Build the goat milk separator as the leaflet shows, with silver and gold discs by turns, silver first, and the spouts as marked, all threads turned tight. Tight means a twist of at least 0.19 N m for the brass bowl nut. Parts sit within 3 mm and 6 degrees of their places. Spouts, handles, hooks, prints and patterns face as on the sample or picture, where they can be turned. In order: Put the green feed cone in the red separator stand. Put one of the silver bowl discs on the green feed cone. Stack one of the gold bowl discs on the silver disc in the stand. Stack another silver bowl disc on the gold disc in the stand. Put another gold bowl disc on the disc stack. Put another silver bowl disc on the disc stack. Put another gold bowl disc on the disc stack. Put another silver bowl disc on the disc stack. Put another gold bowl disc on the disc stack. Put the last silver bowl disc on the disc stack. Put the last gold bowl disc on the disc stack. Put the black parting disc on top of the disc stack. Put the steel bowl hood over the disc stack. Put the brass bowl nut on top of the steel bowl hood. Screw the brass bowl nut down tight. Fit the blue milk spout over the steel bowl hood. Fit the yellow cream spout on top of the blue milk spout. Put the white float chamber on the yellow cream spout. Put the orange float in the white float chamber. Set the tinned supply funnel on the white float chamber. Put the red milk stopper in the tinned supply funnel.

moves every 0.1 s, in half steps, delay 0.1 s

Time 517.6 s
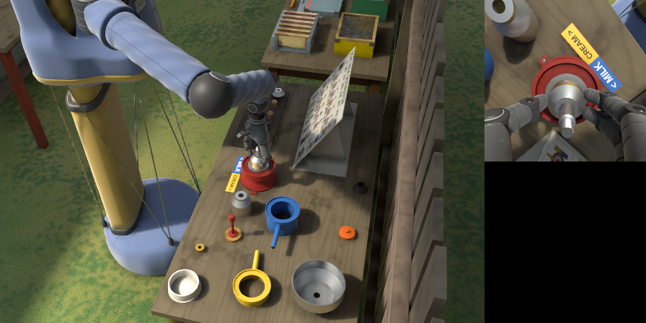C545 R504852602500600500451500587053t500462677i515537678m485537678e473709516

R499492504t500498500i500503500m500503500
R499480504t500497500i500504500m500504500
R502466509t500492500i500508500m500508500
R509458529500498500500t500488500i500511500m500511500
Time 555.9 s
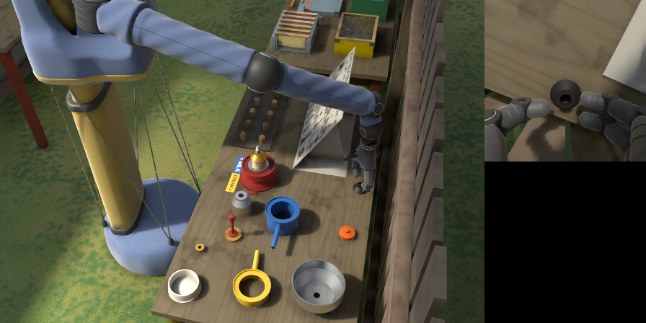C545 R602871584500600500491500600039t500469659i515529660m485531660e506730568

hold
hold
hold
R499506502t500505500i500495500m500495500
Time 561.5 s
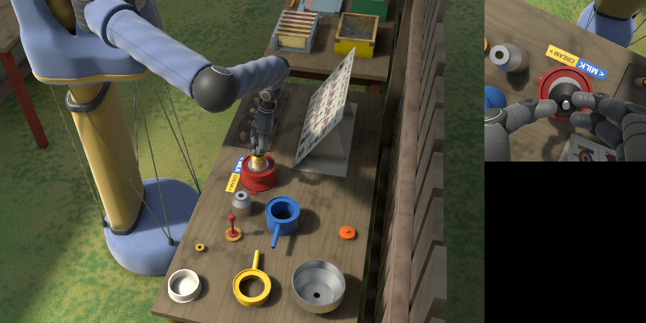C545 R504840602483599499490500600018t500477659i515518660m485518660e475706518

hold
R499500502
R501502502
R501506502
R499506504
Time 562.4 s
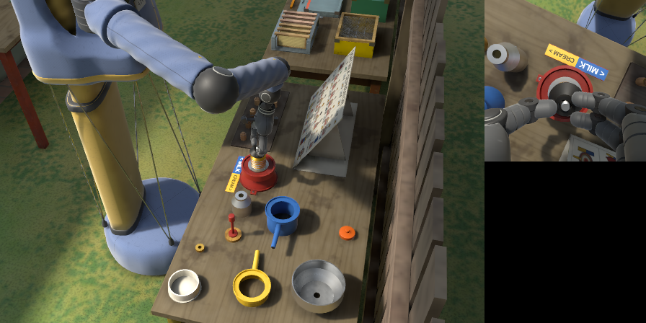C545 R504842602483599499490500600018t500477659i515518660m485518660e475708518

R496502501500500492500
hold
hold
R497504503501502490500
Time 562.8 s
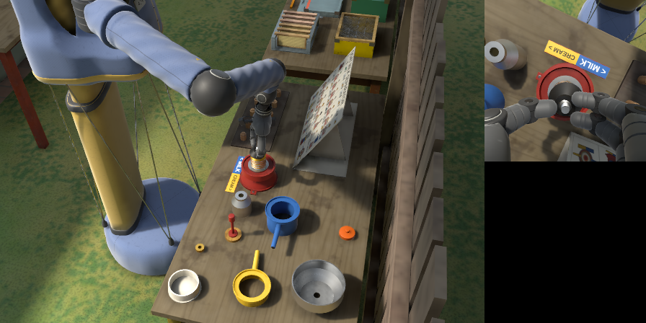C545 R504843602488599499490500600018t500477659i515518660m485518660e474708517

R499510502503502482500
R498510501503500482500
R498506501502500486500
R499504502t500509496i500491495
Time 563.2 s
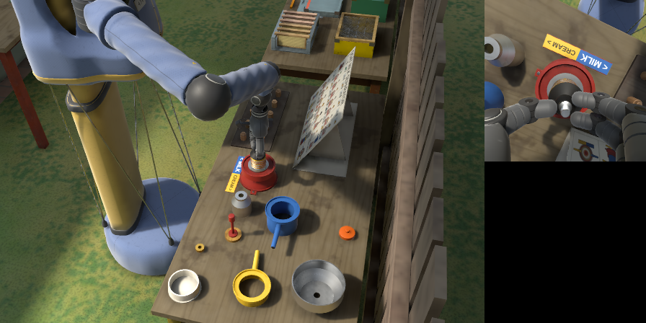C545 R504845602498600500491500600018t500477659i515518660m485518660e470710513

hold
hold
R499500502t500506497i500493496m500495498
R499498502t500502499i500498499m500498499
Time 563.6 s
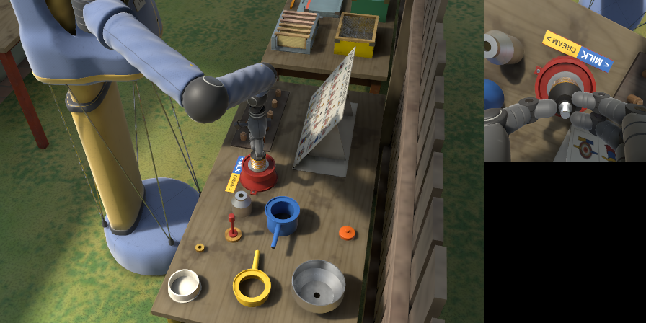C545 R504845602500600500491500600018t500477659i515518660m485518660e469710513

Rt500499500i500501500m500501500
R499494502t500498500i500502500m500502500
R499484502t500496500i500504500m500504500
R499472504t500495500i500506500m500506500e497480495
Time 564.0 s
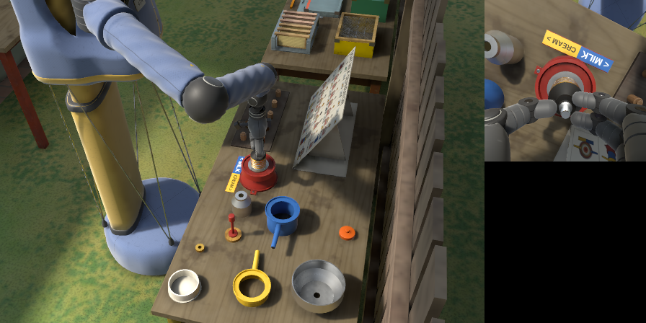C545 R504845602500600500491500600021t500476659i515519660m485519660e469710512

R497458503t500495500i500507500m500507500
R497452503t500497500
R499466502t500499500
hold
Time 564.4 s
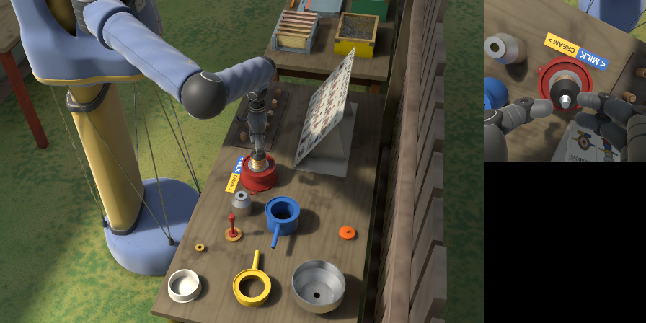C545 R504837602500600500491500600032t500471659i515526660m485526660e468705511

hold
hold
Ri500501500
Rt500493507i500508507m500508507
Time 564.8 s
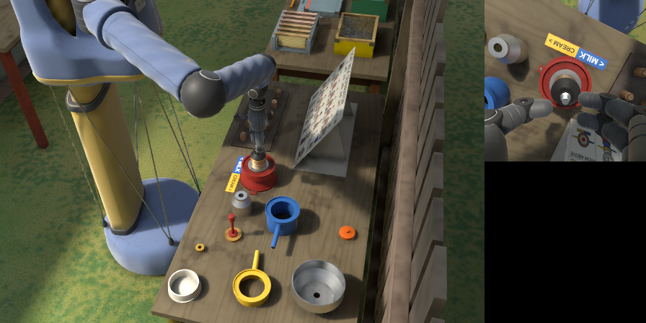C545 R504837602500600500491500600033t500471659i515527660m485527660e468705512

Rt500474518i500527517m500527517
Rt500454520i500549519m500549519
Rt500451512i500554510m500554510
Rt500464502
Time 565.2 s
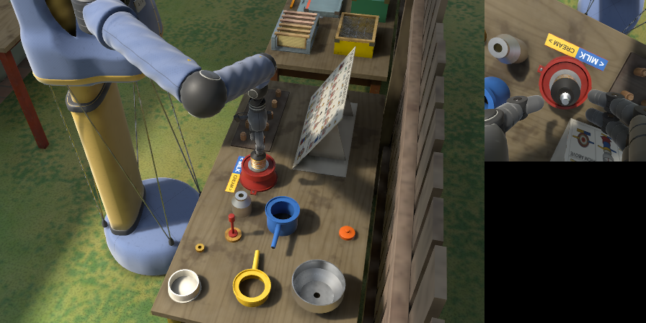C545 R504837602500600500491500600082t500448676i515552677m485552677e468705512

Rt500479497i500519498m500519498
Rm500506499
Rt500495498
R498494501t500503499i500496500m500496500
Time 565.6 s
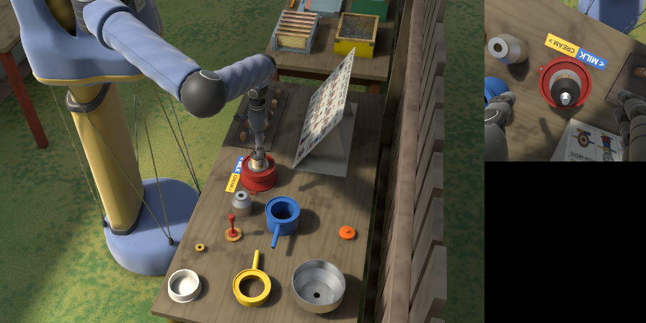C545 R504837602500600500491500600152t500409677i515591678m485591679e468705512

R496484499t500511500i500488500m500488500
R494472492t500512500
R485468471t500511500i500490499m500490499
R477470448t500508499i500490499m500491499
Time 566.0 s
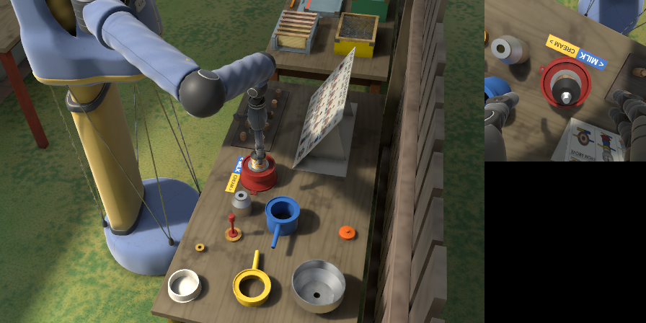C545 R503833601500600500491500600137t500420677i515579679m485579679e465703509

R468478427t500506499i500489499m500490499e422486443
R463488415t500505500i500488500m500489500e411490440
R462502411t500506500i500488500m500488500e404500441
R460514410t500507500i500494500m500495500e403508444
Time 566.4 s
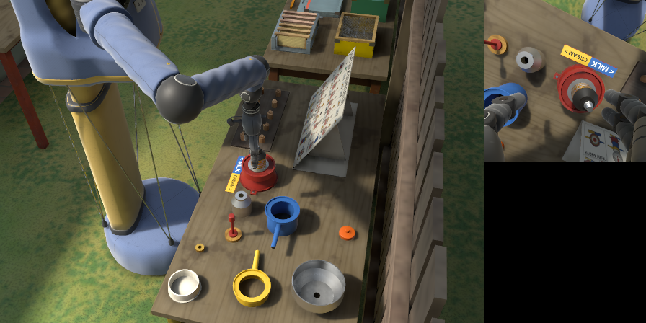C545 R497830585500600501491499600116t500428677i515566678m485567678e447701497

R463528415t500508500i500495500m500495500
R467542425t500508500m500497500
R473560439t500498500i500497500
R480572453t500502500i500493500m500493500
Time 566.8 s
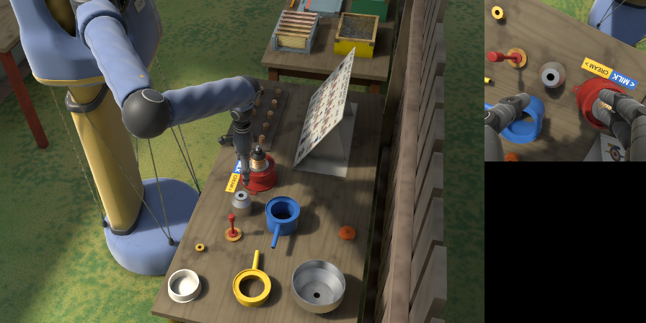C545 R490838567500600501491499600101t500437677i515560678m485561678e431705489

R485574471t500503500i500499500m500499500e485526494
R490564485t500507500i500497500m500496500e501520502
R495544495t500503500i500503500m500502500e503518503
R496526499
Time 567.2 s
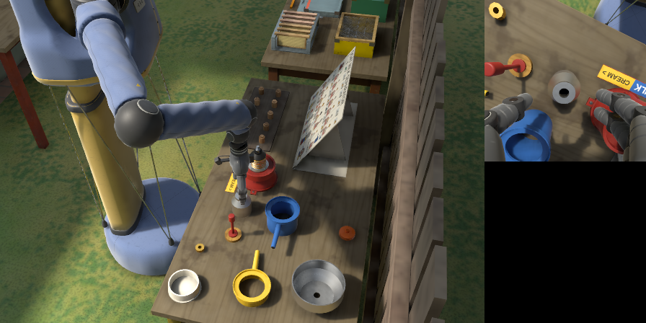C545 R488851561500600501491499600096t500439677i515557678m485557678e430708489

R498510501
hold
hold
hold
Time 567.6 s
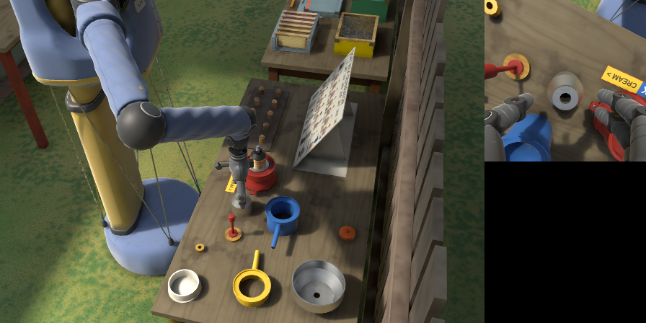C545 R487855561500600500491500600097t500440677i515559678m485559678e431710489

R499518502t500505500i500495500m500495500
R499540502
R498552501i500495500m500495500
R498550501i500495500m500495500
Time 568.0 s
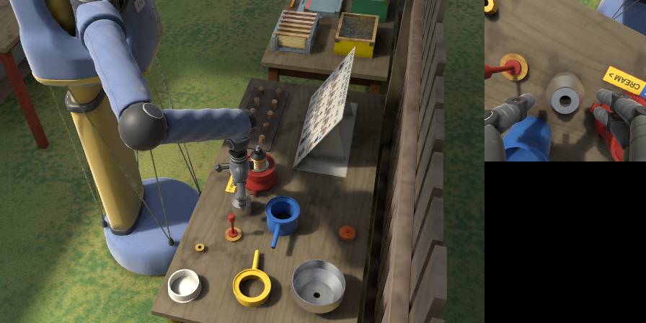C545 R487861561500600500491500600089t500443677i515555678m485555678e433714491

R498542501t500502500i500495500m500495500e512518508
R498530501i500495500m500495500
R499512502t500504500i500495500m500495500
Rt500505500i500495500m500495500
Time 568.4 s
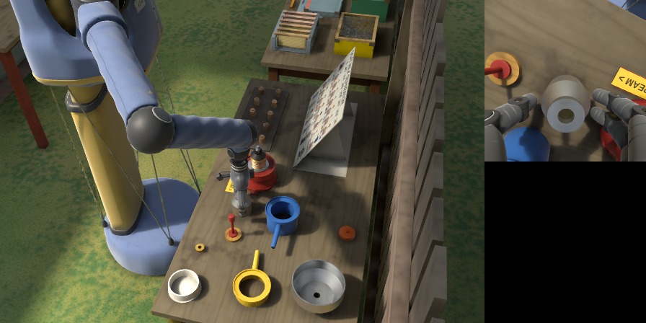C545 R487869561500600500491500600082t500445677i515550678m485550678e435717492

Ri500495500m500495500
Rt500505500i500495500m500495500
Rt500505500i500495500m500495500
Rt500505500i500495500m500499500
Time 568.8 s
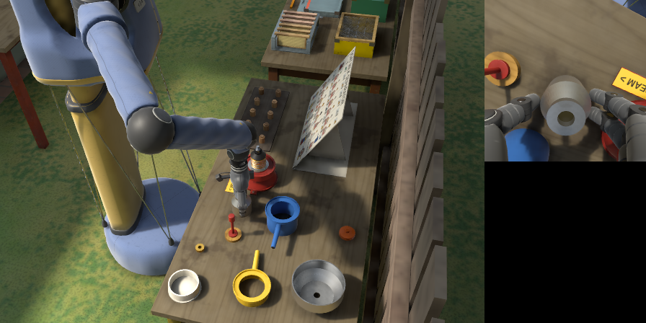C545 R487869561500600500491500600073t500450677i515545678m485545678e435717492

R499494502t500500499i500495500m500501500
R499484502t500507499m500494499
R499470504t500515497i500490498m500488498
R498444506t500522496i500486497m500484497
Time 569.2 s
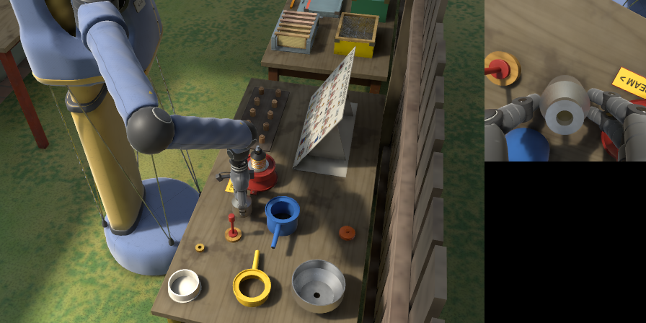C545 R487868561500600500491500600069t500452676i515542678m485544678e435716492

R502420509i500486497
R504402516t500521496i500484497m500483497e486460492
R506394522e495454496
R511392534
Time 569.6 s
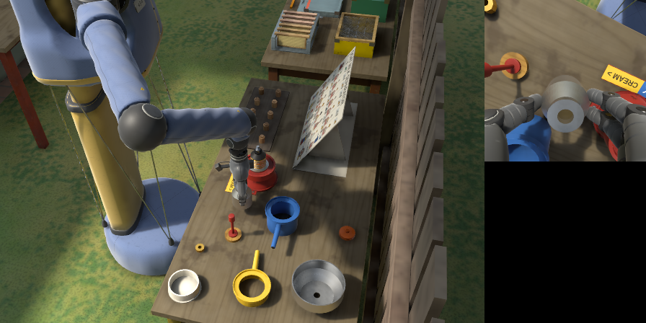C545 R488854562500600501491500600065t500454676i515542678m485543678e431710490

R516396546
R522406562
R529416574e562464530
R532432588
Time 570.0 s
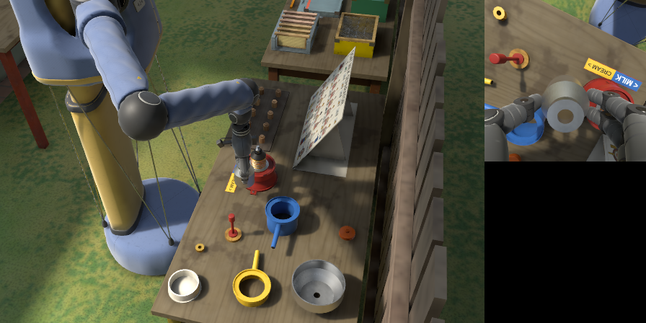C545 R491833571501600501491500600065t500454676i515541678m485543678e435702491

R536446595
R537464599
R535484599e593494561
R527516582e583508560
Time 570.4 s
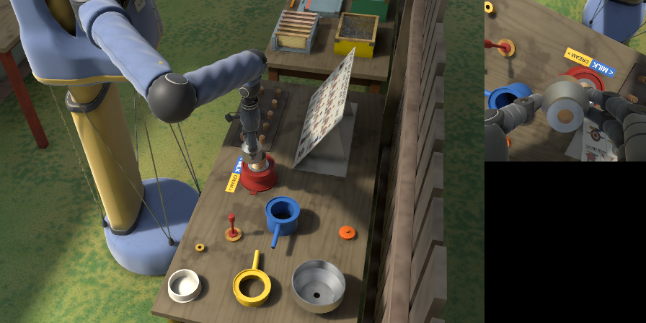C545 R500822592500600500491500600065t500454676i515541678m485543678e459697504

R520548557e559530543
R508572531
R503582513
R498576501e505546505
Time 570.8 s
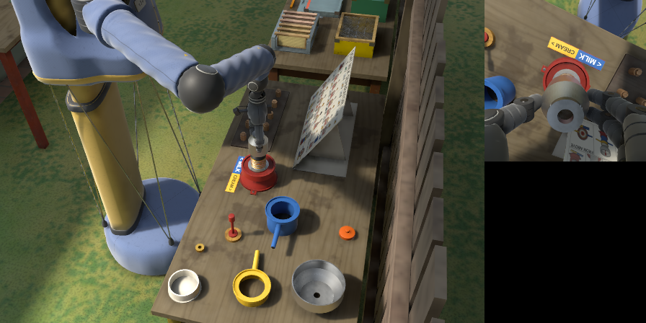C545 R504831602499600500491500600065t500454676i515541678m485543678e468702511

R498560501e504534507
R498538501
R497520503
hold
